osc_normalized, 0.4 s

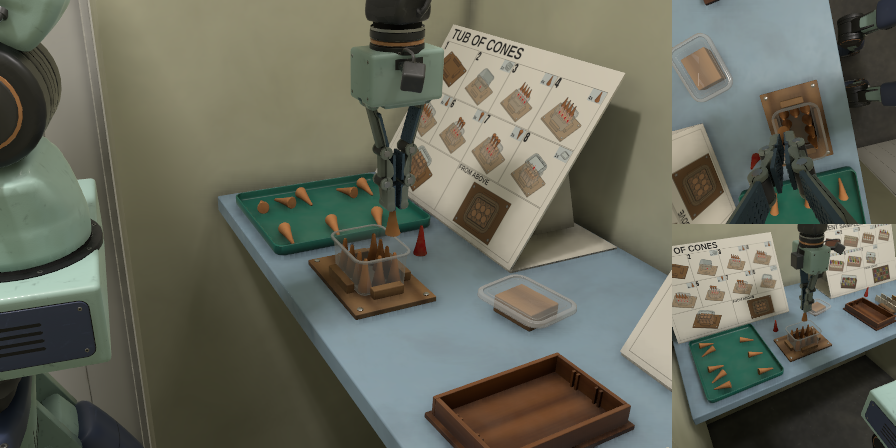R 454 103 134, 1 -1 -100, -100 -9 -1, 4. Camera 128 -667 476, 28 86 -42, 95 -31 0

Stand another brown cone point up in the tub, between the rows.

[-0.120, 0.024, -0.036, 0.000, 0.000, 0.000, 0.98]
